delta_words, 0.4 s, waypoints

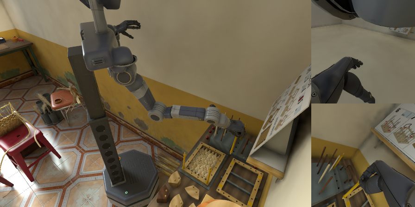R 411 764 674, 26 96 1, 96 -26 5, 0, tips 17 45 121, 16 61 127, 5 51 122, -10 40 66, -21 39 60. L -163 379 1322, 84 45 29, -53 73 42, 96, tips 15 12 123, 21 -106 124, 4 -106 125, -13 -107 122, -28 -104 102. Base. Camera 980, -3 62 79, 100 5 0

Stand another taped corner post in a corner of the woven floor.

R left 81 down 1 away 38 tipleft 1 open 1t500502499i499499499m500498499r500500500l500500500 L right 0 tipnear 1 B500500501
